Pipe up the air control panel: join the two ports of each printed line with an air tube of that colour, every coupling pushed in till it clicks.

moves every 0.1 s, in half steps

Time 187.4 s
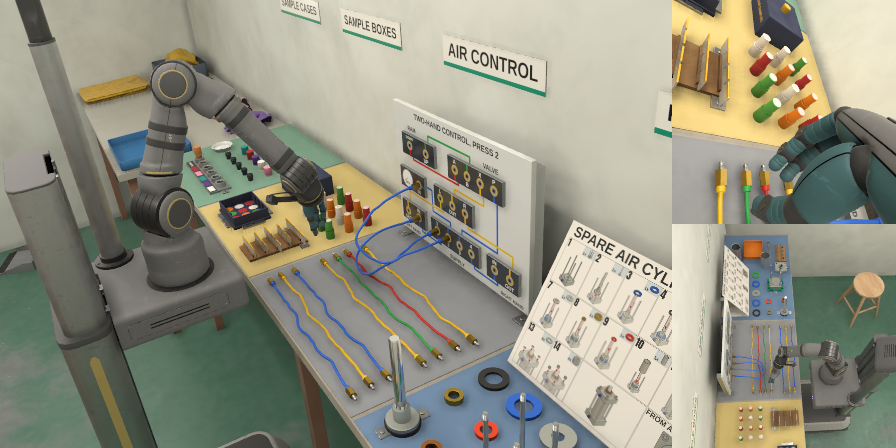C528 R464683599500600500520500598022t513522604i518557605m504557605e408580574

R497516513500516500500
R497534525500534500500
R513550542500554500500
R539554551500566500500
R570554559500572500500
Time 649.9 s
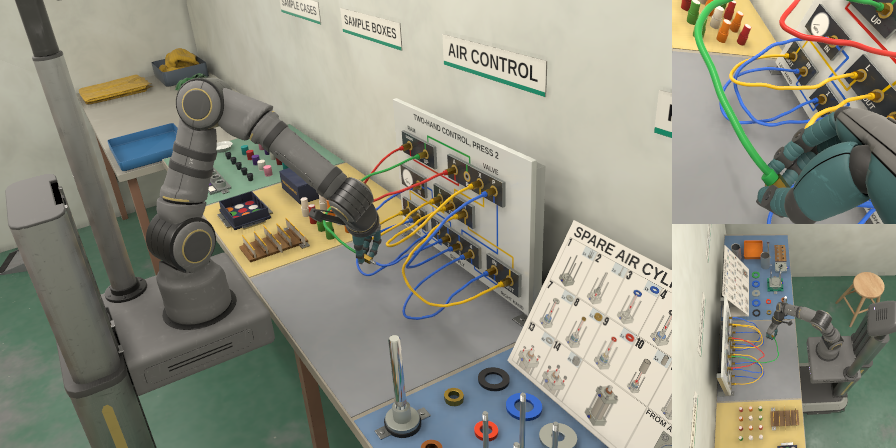C528 R493669543483598505547504588008t513529604i518549605m503550605e429580537

R524366517490452473500
R522368518490452473500m500494498
R522372516492454473500
R519390514493460477500
R517412511494468483500
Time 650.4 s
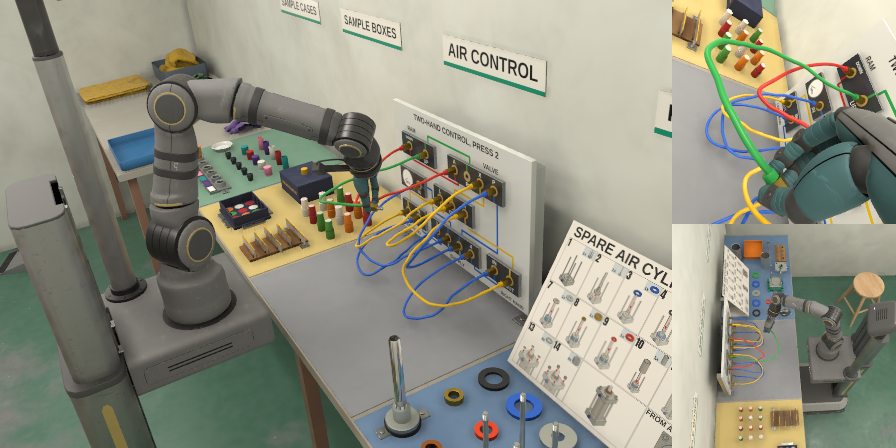C528 R498643546502600496516504599007t513530604i518550605m503550605e421577529

R512444508496478489500
hold
hold
hold
hold
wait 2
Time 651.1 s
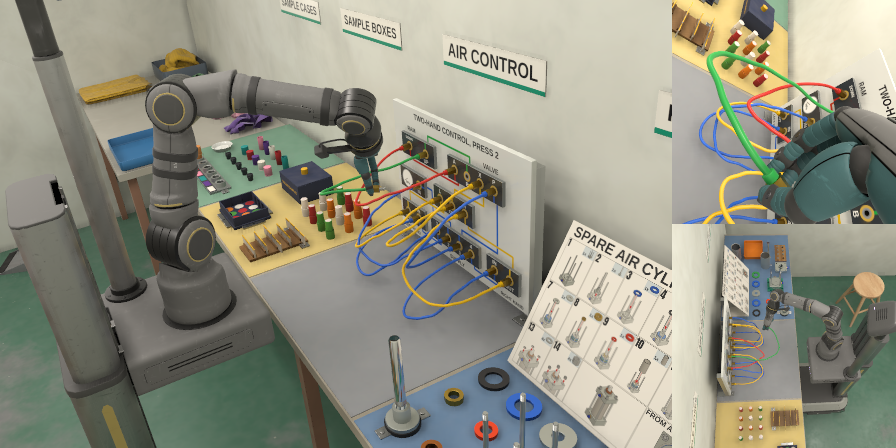C528 R500636547508600494507505600007t513530604i518550605m503550605e420577528

R500502502
hold
hold
hold
R502500500
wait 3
R500500502 B500499500
R497500507 B500497500
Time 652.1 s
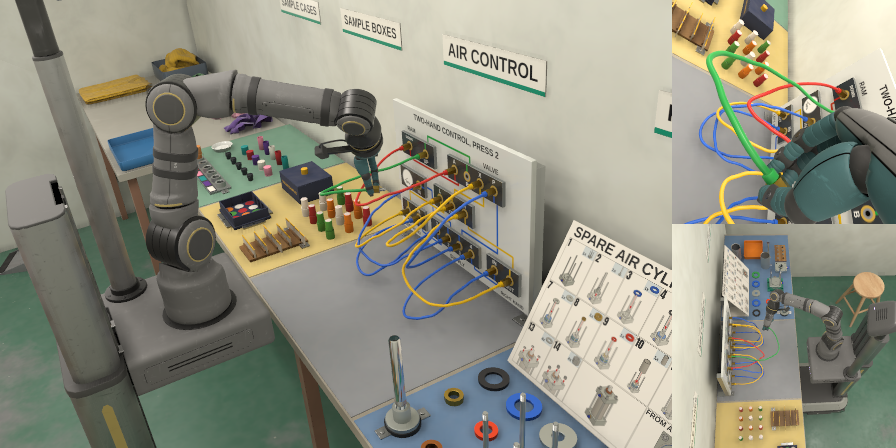C528 R500636547508600494507505600007t513530604i518550605m503550605e420577529

R496500509 B500495500
R494500511t500515494i499489496m501493497 B500493500
R495498515 B500492500
R492500520 B500491500
R490500522 B500490500
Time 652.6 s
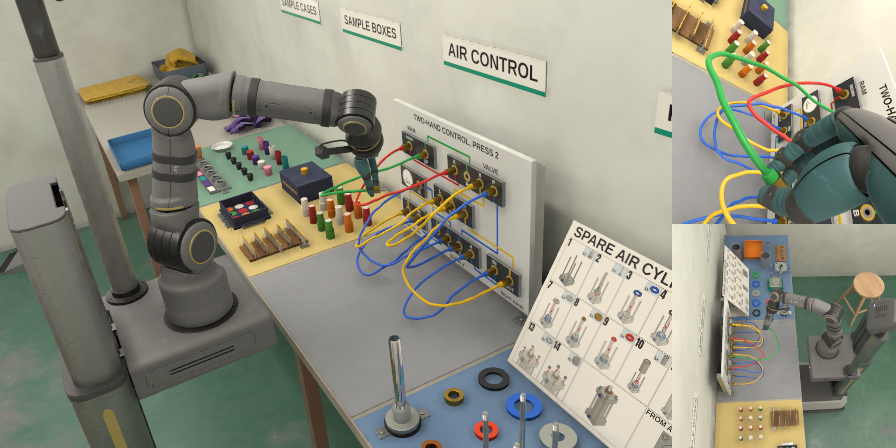C528 R500636547508600494507505600007t513530604i518550605m504550605e420576524

R489500525 B500488500
R489498527 B499486500
R488498529 B499485500
R484500532 B500485500
R483500534 B500484500
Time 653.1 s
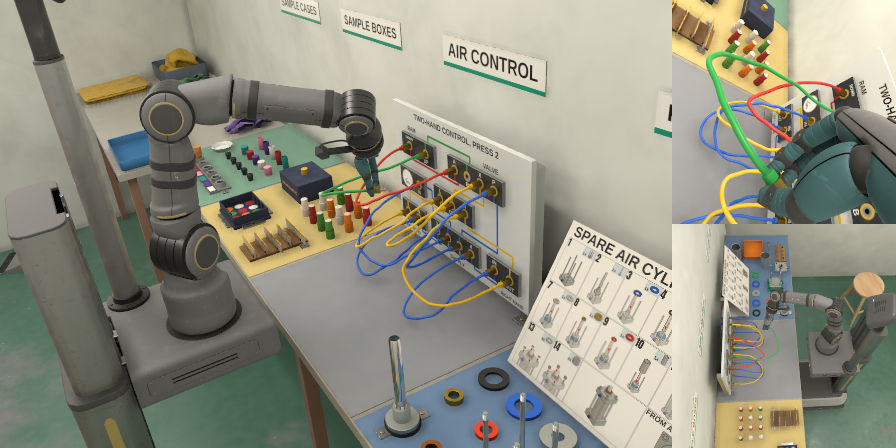C528 R500636546508600494507505600007t513530604i518550605m504550605e421576515

R484500538 B500483500
R484500538 B499482500
R483498536 B500482500
R482500539 B500482500
R484498538 B500482500
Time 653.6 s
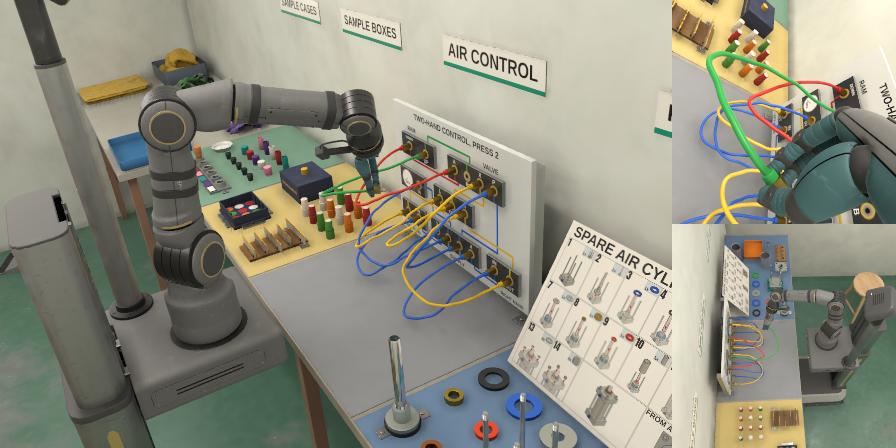C528 R500636546508600494507505600007t513530604i518550605m504550605e423576505

R482500541 B499482500
R482500539 B499482500
R482500539 B500482500
R484500538 B500482500
R485500536 B500483500
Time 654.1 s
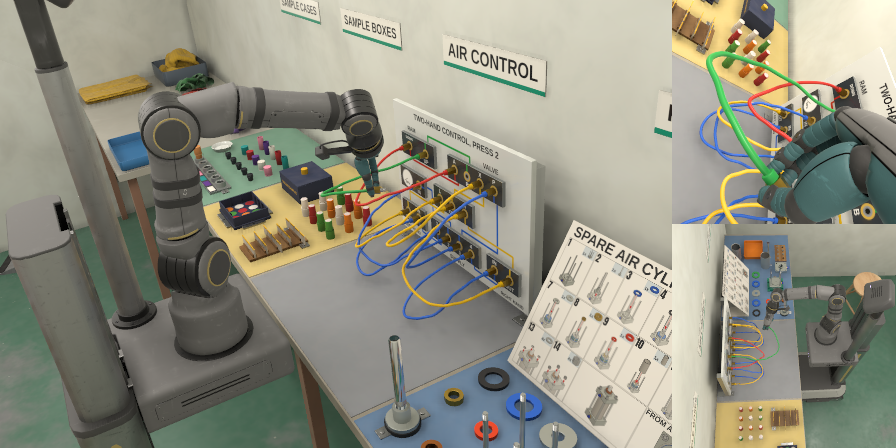C528 R500637546508600494507505600007t513530604i518550605m504550605e426576496

R485500534 B499484500
R484498532 B500486500
R486498532 B500486500
R488500529 B500487500
R491500524 B499488500
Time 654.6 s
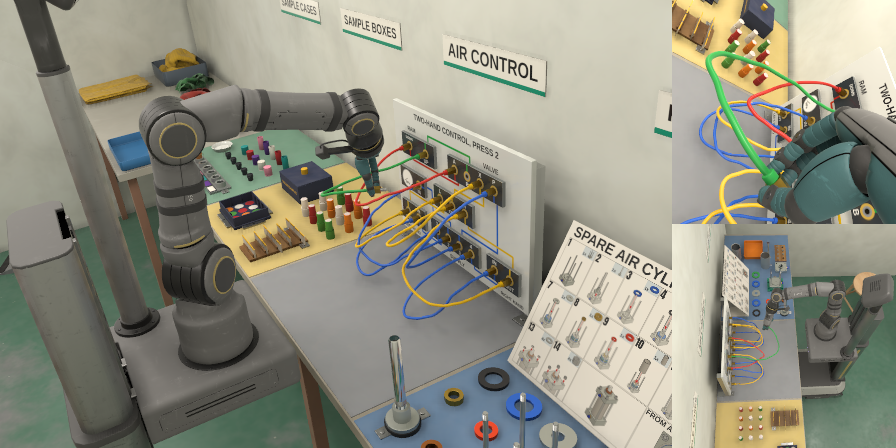C528 R500636546508600494507505600007t513530604i518550605m504550605e428576489

R490500521 B500490500
R492500518 B500492500
R493500516 B500494500
R497500513 B500495500
R496498509 B500496500
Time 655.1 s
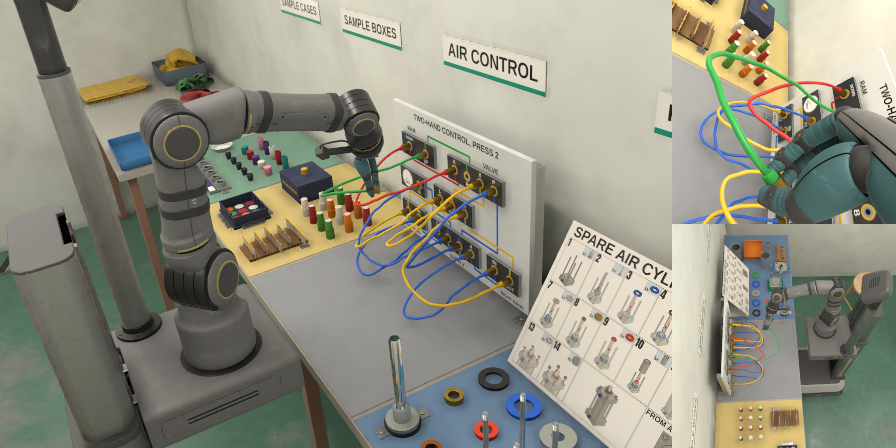C528 R500637547508600494507505600007t513530604i518550605m504550605e430576486

Rt502515494
hold
hold
R521502512501492496500
R544504525502484491500
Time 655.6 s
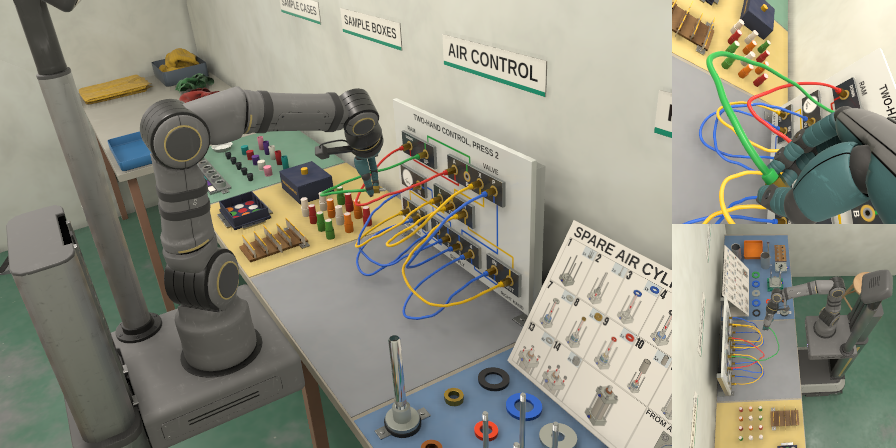C528 R500636547508600495506505600007t514529604i518550605m504549605e430576486

R575506544505474485500
R596508557506466480500
R612510564507460476500
R619514569509456476500
R621518569510454478500
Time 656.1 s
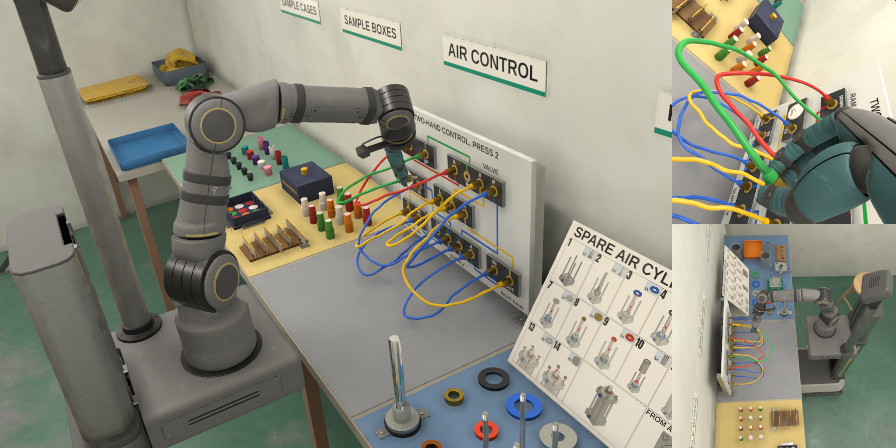C528 R519638558521598501484502599007t514529604i518549605m504549605e443581507

R618522563508452482500
R603524552508456488500
R582522540507462492500
R552514522505476495500
hold
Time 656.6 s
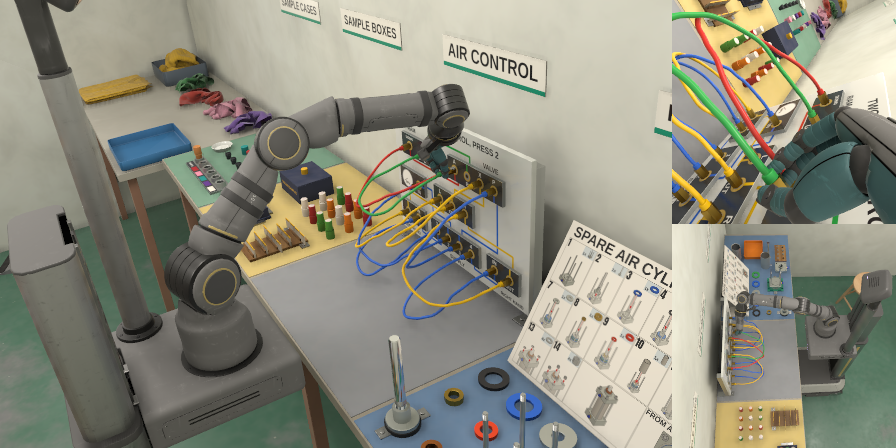C528 R538642569527595513456500590007t514529604i518549605m504549605e465598518

R509500502502496498500
Rt500513496i500492497m500495497
Rt499510497i500493498
Rm500496498
Ri499494498
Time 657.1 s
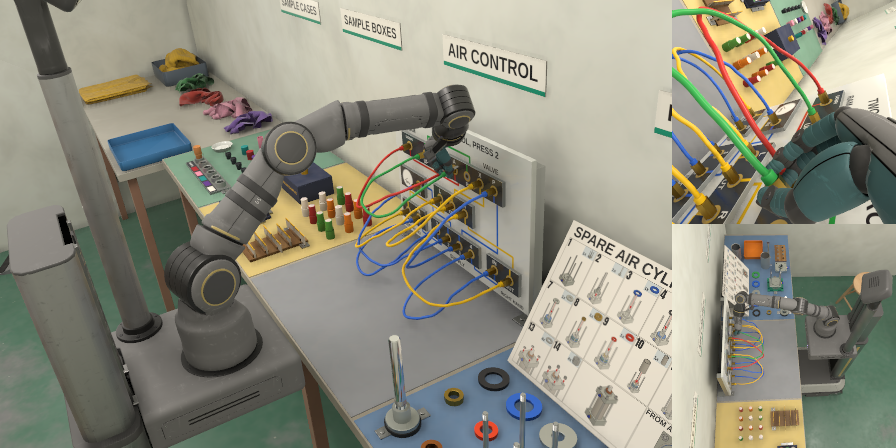C528 R539643570528595514455500589008t513529604i518549605m504549605e466600518

R500500498
R505512495500498500500
R511526492
R516536490
R521536492500498500500
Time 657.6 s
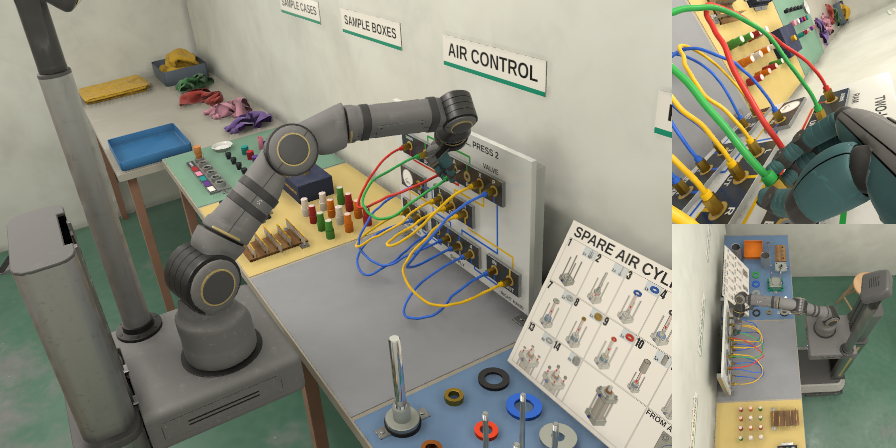C528 R541646569528595514454500589008t512529604i518549605m504550605e468601518

R524526499
R528514504500498500500
R520504508
hold
R504500501
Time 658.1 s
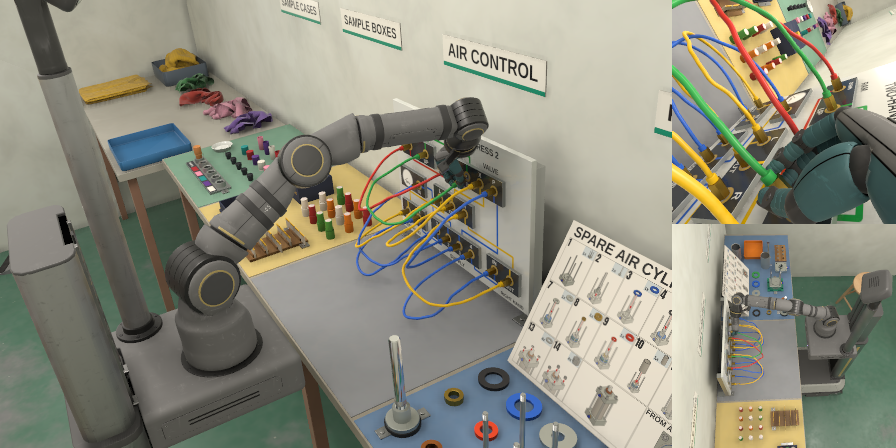C528 R545649570527595514453500588008t512529604i518549605m504550605e472607518

Rt501513496i499492497m500495498
Rt502515495i499491497m500494498
Rt502516494i499490496m500493497
Rt501514495i500491496m500494497
R504496497t501511496i500493497m500495498
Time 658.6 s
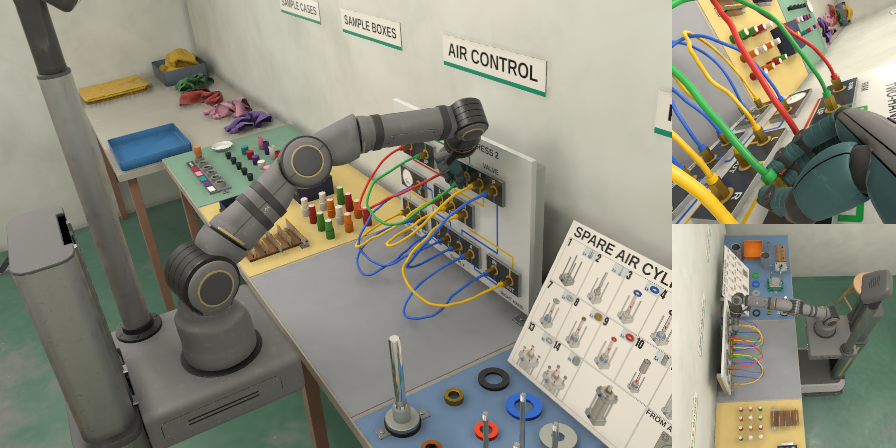C528 R545649570527595515453500588007t513530604i518550605m503550605e473607518

R504494497t501509497i500494498m500496498
R504492497t500508497i499495498
R501490496t500507498
R501488496
R502488498t500506498
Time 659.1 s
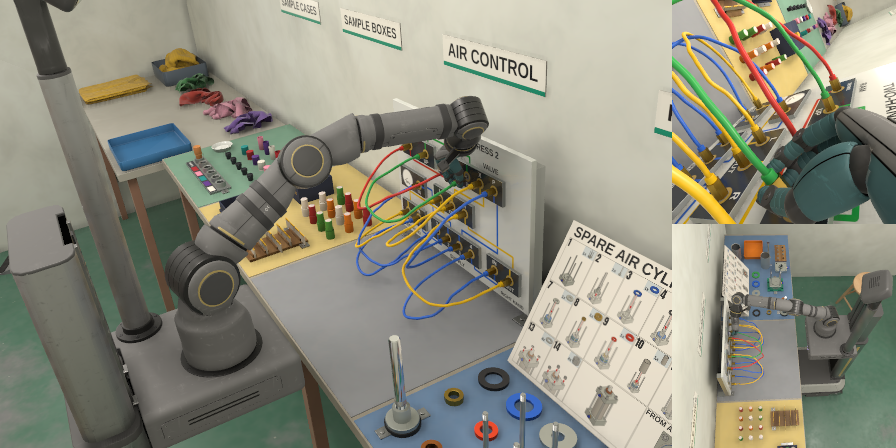C528 R545648570527595515453500588008t513529604i518550605m503551605e473607518

R504488497i500496499m501496499
R504490497
R504492497
Rm500496498
Rt500505499
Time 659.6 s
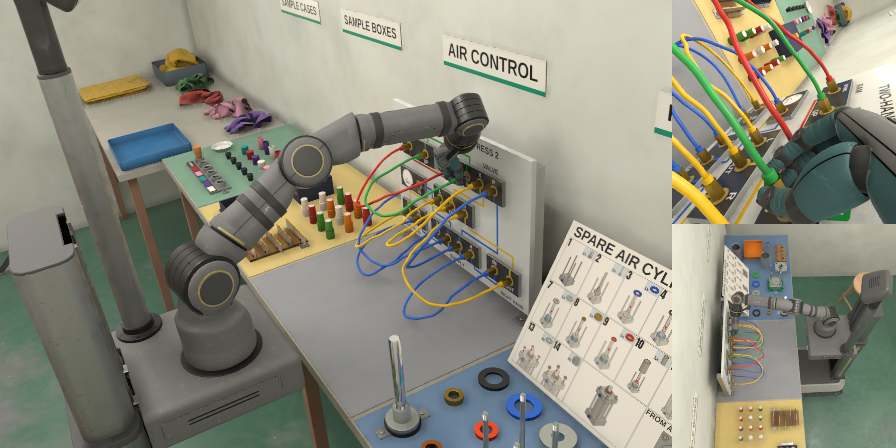C528 R545647570527595514453500588009t513529604i519550605m504551606e473607518

hold
hold
Rt500509497i499494498m500495498
R504496499t501519492i498488495m500492496
R506496499t503530485i498481491m501488494
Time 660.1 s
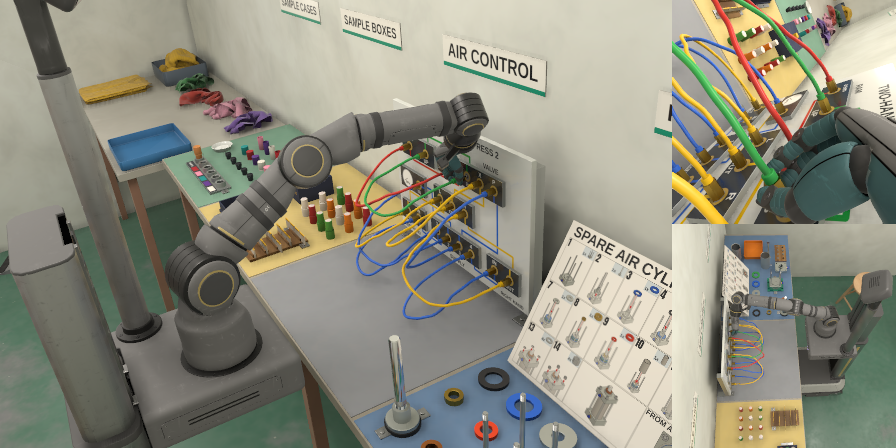C528 R544647570527595514453500588008t513530604i518550605m503551605e473607518

R508496500t503529485i498480491
R512498499i499479490m501487494
R513498501
R513498501
R513498501t504530484i499478490
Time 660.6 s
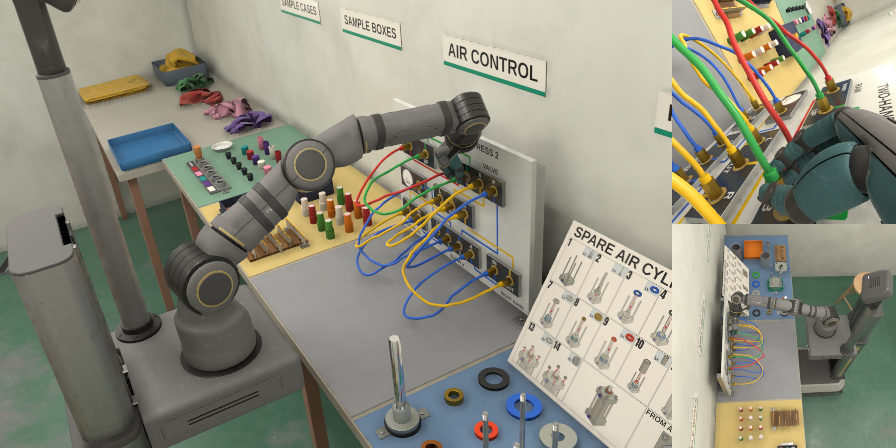C528 R545647570527595514452500588006t514531603i517550605m503550605e474609518

R515498501
hold
R515498501
R515500501
hold
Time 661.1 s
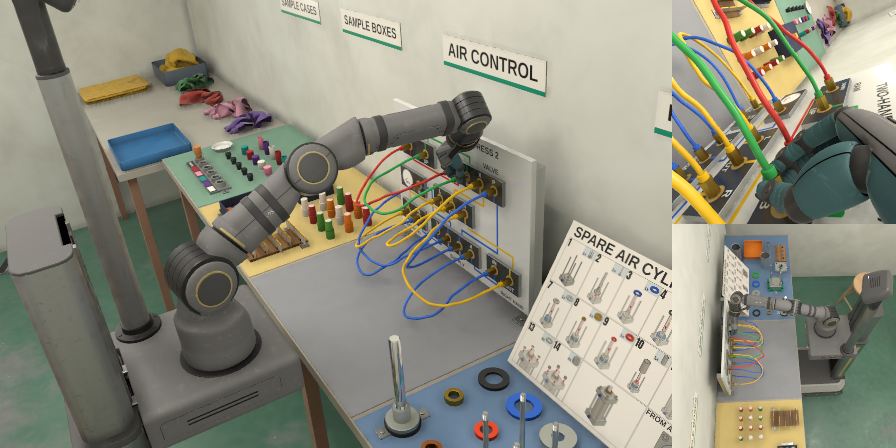C528 R546647570527595515452500588006t516532604i517551605m503550605e475610517

Rt500529484i500476488
hold
hold
R505500497t499518492i500485494m500492497
R503500495t500503499i500497499m500499499
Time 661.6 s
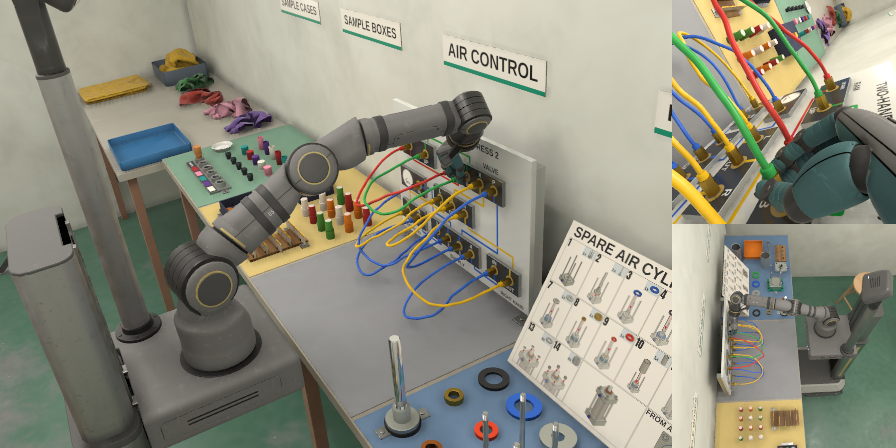C528 R546647570527595515452500588007t517531604i518552606m503550606e475610517

R501500496t500499500i499501500m500501500
R501500496t500499500i499502500m500501500
Rt500499500i499502500m500502500
R502498498502500498500t500498500i500502500m500502500
R497498496508502488500t499493500i500505499m500505499
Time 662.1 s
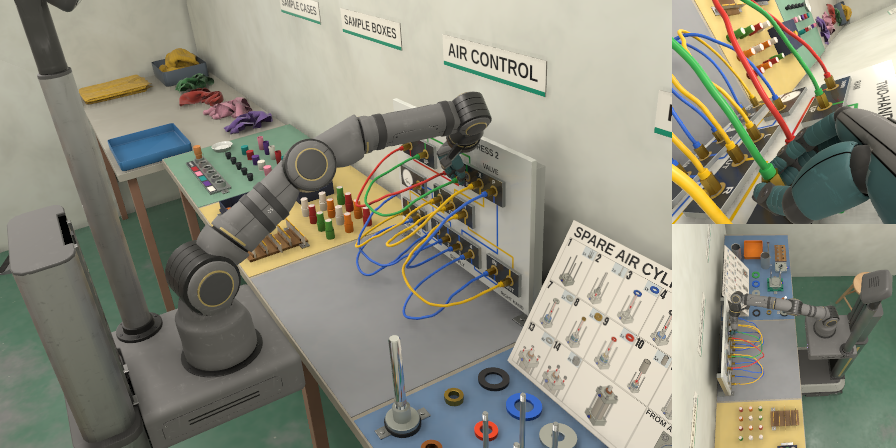C528 R546647570528595515453500588013t517528604i517555606m503554606e474608517

R493500495515502474500t497493500i501504499
R487500495522502459500i501501500m500503500
R482502492524502450500t497498500
R482504492527502445500m500499500
R481506490527502443500
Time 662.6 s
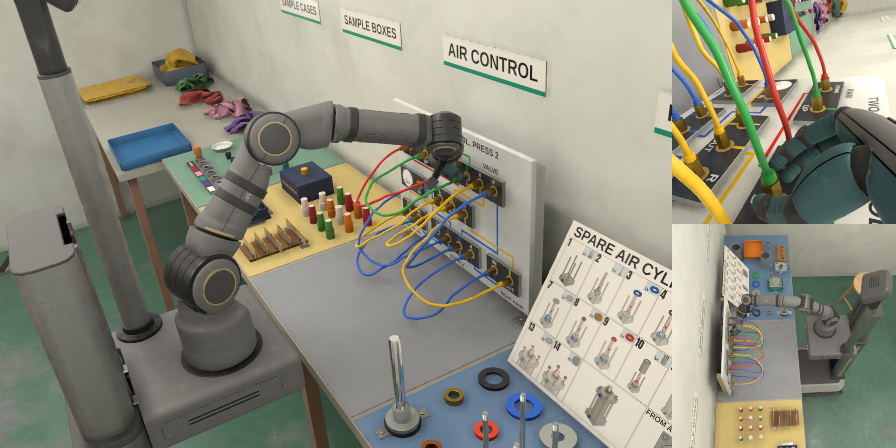C528 R544646570554579529454499589022t513522604i518557606m503557605e461593516

R484508491527502443500
R484510491527502443500
R486512491527500443500
R486512491527500443500
R490510492527500443500
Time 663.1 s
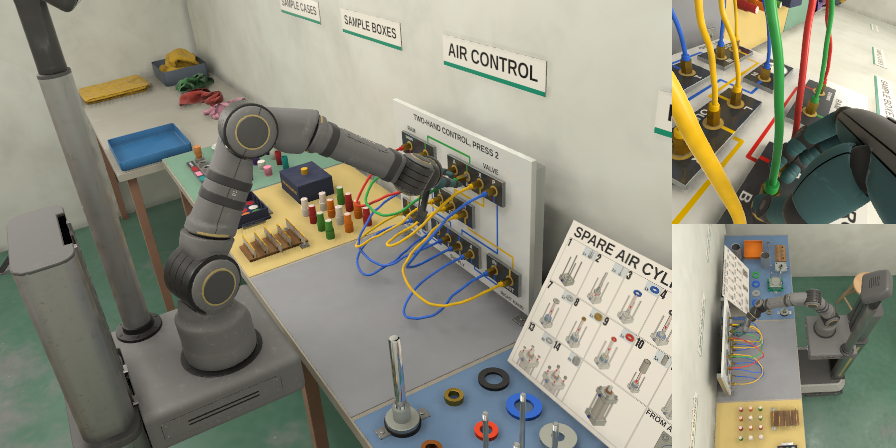C528 R542647569579545541454499589021t513522604i518557606m503556605e453585509

R491508494527500443500
R494508493526500448500
R494506493521500455500
R499504494514502470500
hold
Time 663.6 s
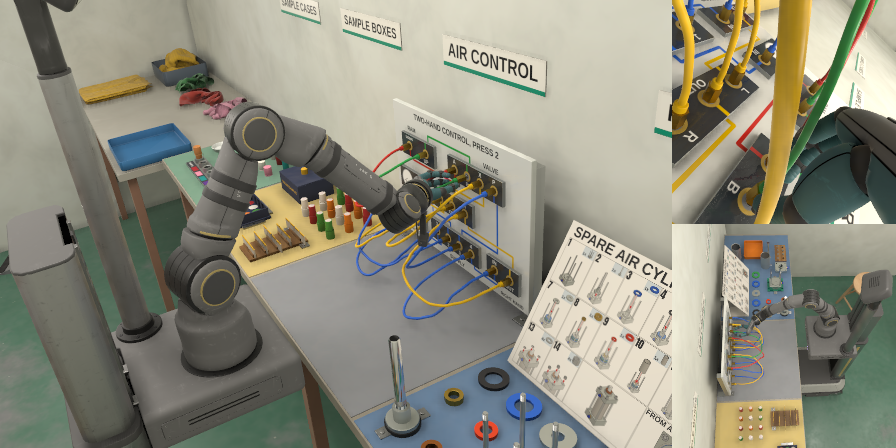C528 R541648568588512545454500589021t513522604i518557606m503556605e455587510

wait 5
R500498498
hold
hold
hold
R500500502t499501501i500496500m500497500
R501502504500498498500t499503501i500494500m500495500
Rt500504500i500494500
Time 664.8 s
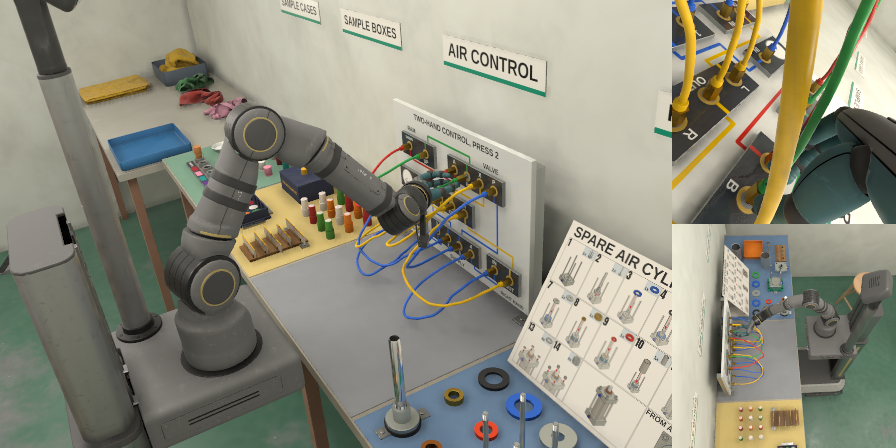C528 R541648568589511545455500589018t513523605i518554606m503554605e455587510

Rt500506500i500494500m500495500
R500500500t500506500m500495500
hold
R502498498t500503499i500496499m500499500
R504498497t501511496i500492497m500496498
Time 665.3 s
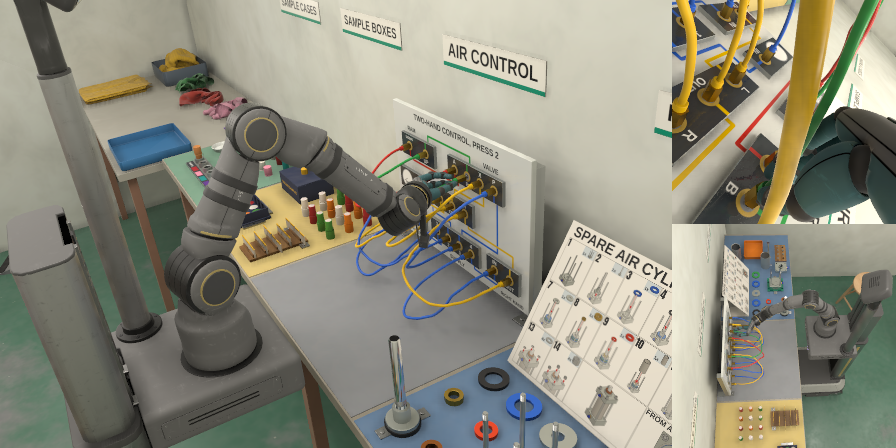C528 R541648568588510546454500589006t513530605i518548606m503548605e456587510

R509498496t500502500i500500499m500499500
R514500497i500501500
R516498499t500504499i499497499
R521498502t500506498i499494499m500499499
R522498506m500498499
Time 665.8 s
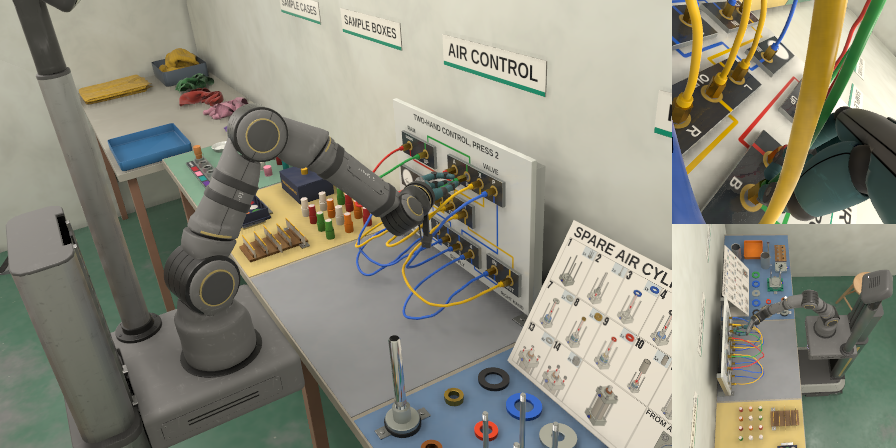C528 R542648568588510546454500589003t513531604i518547605m503547605e457588510

R524498507
R524500507t501508498i500494498
R526500507t501507498i500495498
Rt500507498
R524502505t500506498i500497499
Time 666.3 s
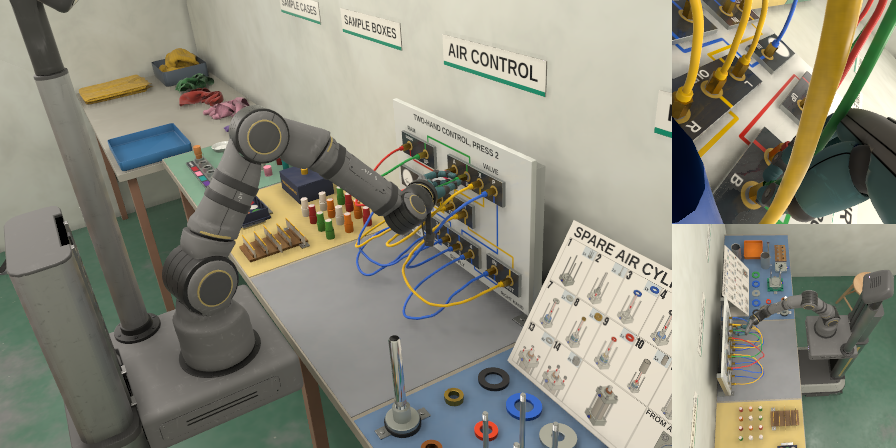C528 R543647568588510547453500588003t513529605i518545605m503545602e458589511

Rt500508498i500497499
Rt500511497i499495499m500500502
Rt501513496i499494498m500499502
hold
Rt500510497i500496498m500500502
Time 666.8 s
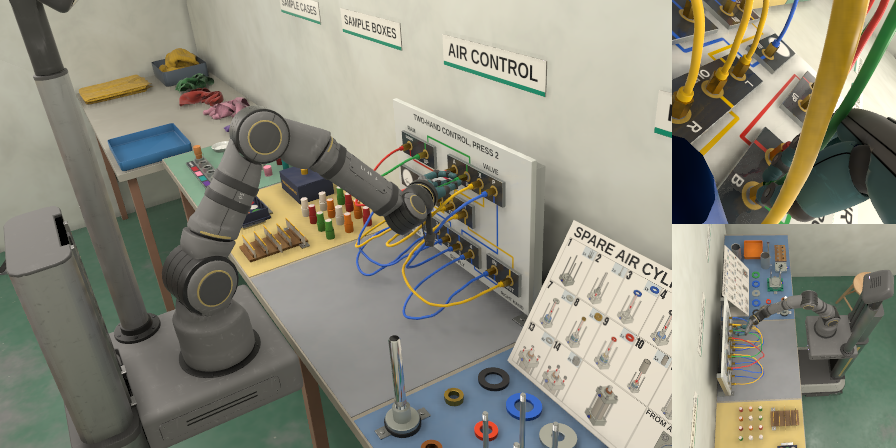C528 R543647569588510546453500588002t514529605i518544605m503545602e458589511

R519502504t500507498i500497499
Rt500506498i500498499m500501503
R520504506
R522504508
Rt500508498i499497499
Rt500512496i499495498m500500502
R519502504t500514495i499493497
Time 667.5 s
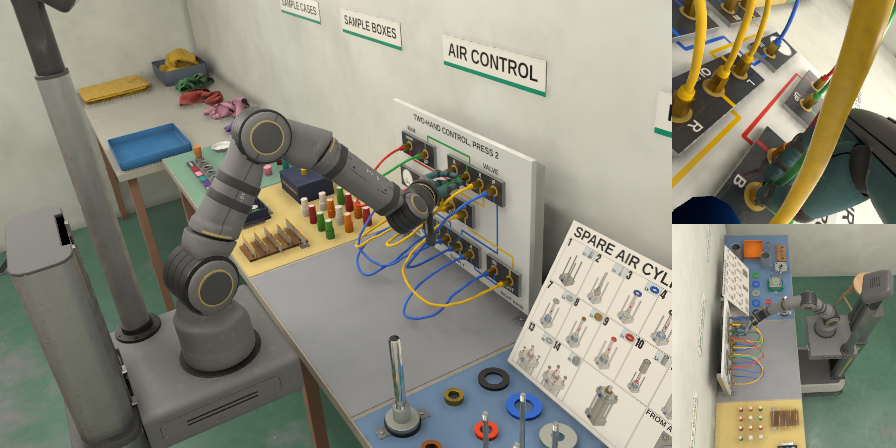C528 R544648569588510546453500588003t514529605i518545605m503544602e458589511

Rt500513496i499494498
R517502503500502502500
Rt500514495i500493497
Rt500513496i500493497
Rt500512496i500494497
R510502498t499507498i499498499m500502503
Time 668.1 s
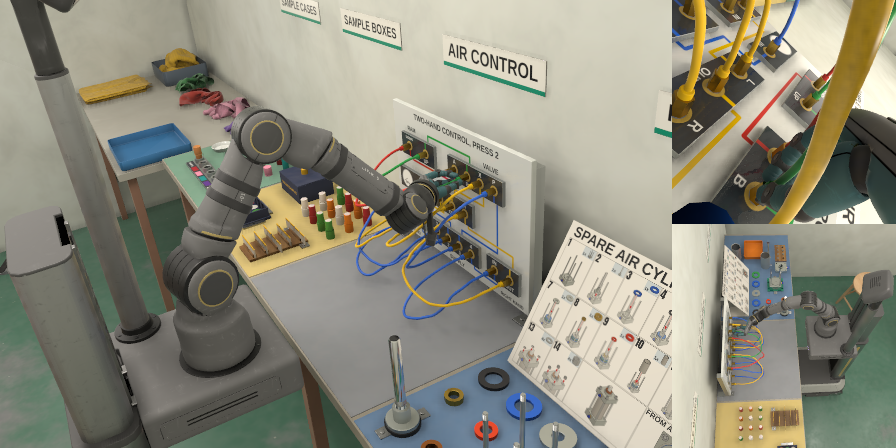C528 R544648569588510546454500589002t514530605i518545605m503544602e458589512

R503502493t499499499i500506500m500508503
R496502493t499493500i500511501m500512503
R490502492t499491500i500511500m500512503
R486500493m501511502
R484498491t500496500i500503500m501505501
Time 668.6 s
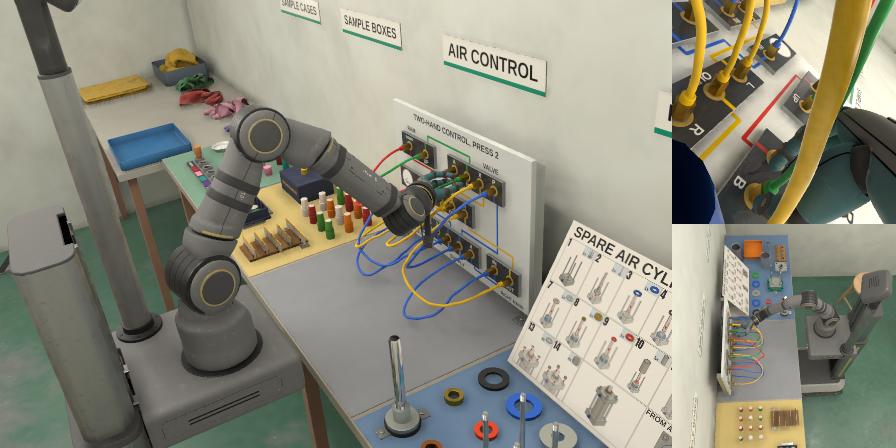C528 R543648568588510546454500589022t513522605i518557605m503558605e457588511

R486498491t500499500m500501500
R488500492m500498500
R493500495
hold
hold
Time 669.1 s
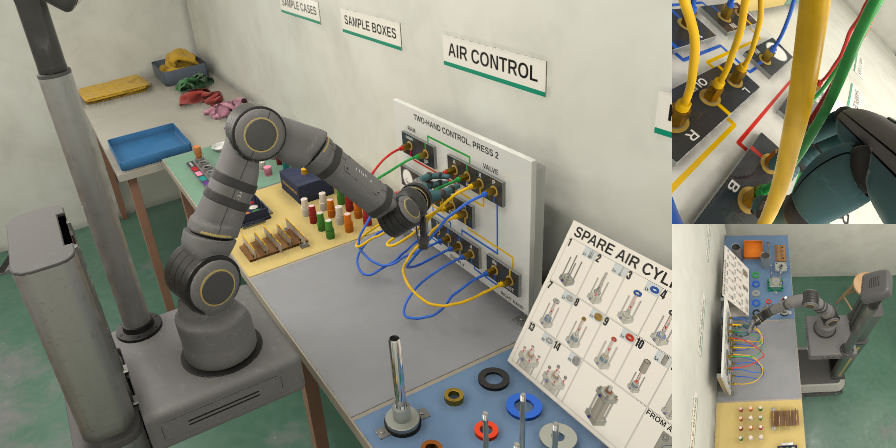C528 R540648567588510546454500589022t513522605i518557605m504557605e456587510

hold
R484484491493500514500t500498500i500503500m500503500
R468470482487500527500t500492500i500508500m500509500
R445454473480500541500t500487500i500513500m500514500
R429450466475500548500
R416448460474500550500
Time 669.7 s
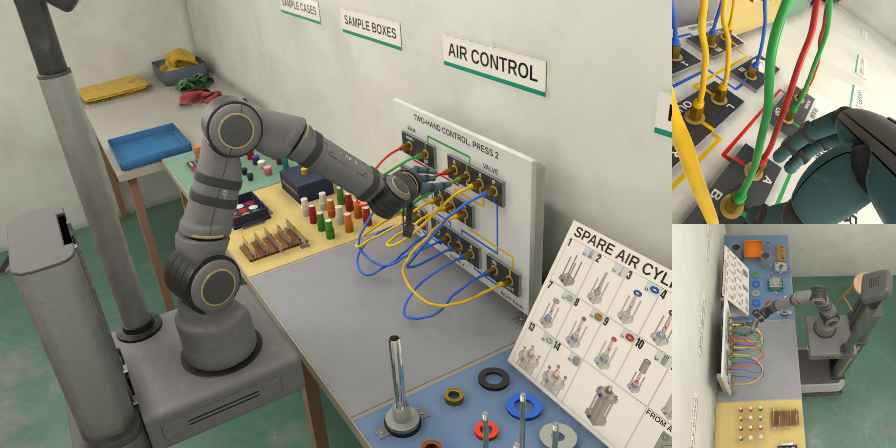C528 R535644564586526544454500589040t513513605i518566606m504566606e446580502

R405450457474500550500
R396454452475500548500
R392456453477500546500t500499500
R390460454478500543500
R392462455478500543500
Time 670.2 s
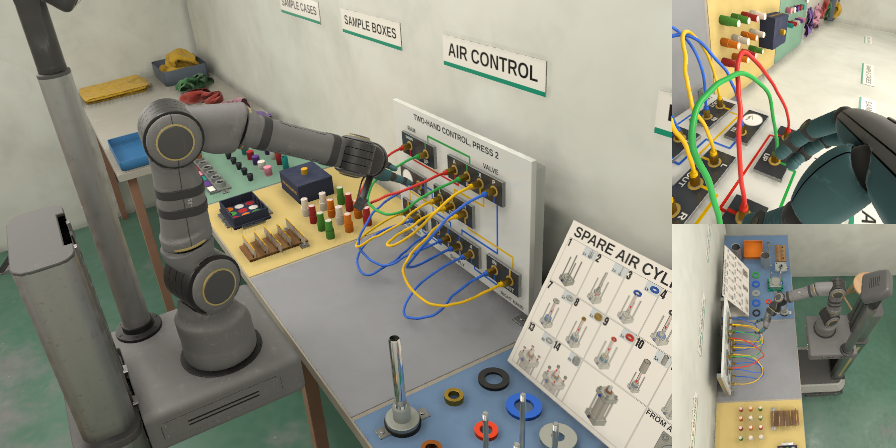C528 R512635554569562536454500589049t513508605i518570605m504571605e427576485

R402468459480500539500
R419474466482500532500
R448484476488500521500
R473492487493500514500
hold
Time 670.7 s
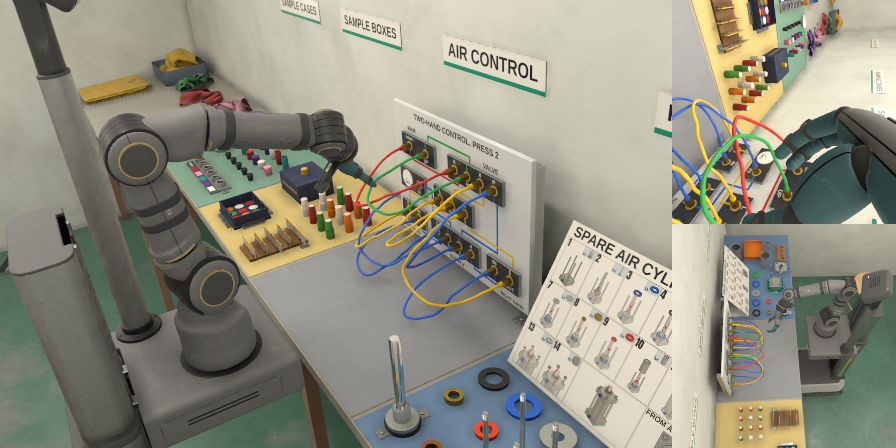C528 R496630548556578528454500589050t513508605i518570605m504571605e416577477

hold
hold
hold
hold
hold
